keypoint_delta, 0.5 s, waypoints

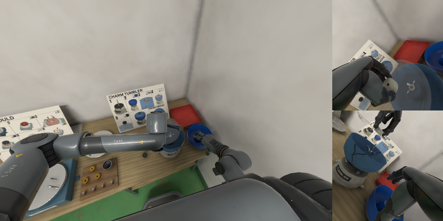R 206 617 278, -7 94 33, -50 -32 81, 96, tips 17 -13 122, 29 106 123, 6 107 125, -13 40 67. L -13 515 332, 0 100 0, -4 0 -100, 27, tips 16 -24 123, 25 -69 125, 6 -67 125, -13 -42 57. Base. Head -14 49. Camera 770, 0 75 66, 100 0 0

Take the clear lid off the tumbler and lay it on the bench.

R499500500500499500500499500t500500500i500500500r500499500 L378499513501499514500500484t502487497i499507498m500505498r500499499 B500500500
